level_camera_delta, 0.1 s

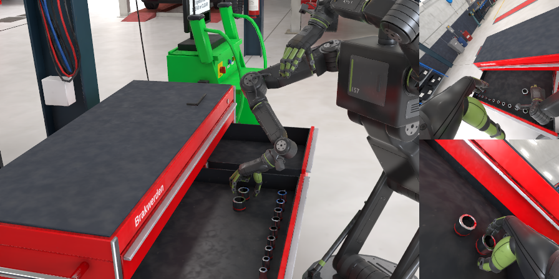R 98 851 1544, -21 98 2, -97 -22 8, 57, tips 15 9 125, 24 81 125, 7 81 126, -10 40 65, -21 39 59. L 260 386 1465, 0 100 0, 87 0 50, 96, tips 15 12 123, 21 -106 124, 4 -106 125, -13 -107 122, -28 -104 102. Camera 1606, -1 38 92, 100 3 0

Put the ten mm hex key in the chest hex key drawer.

R499471500500500500498t500503500i500500500m500500500r500500501l500500500 L500500500500500500500
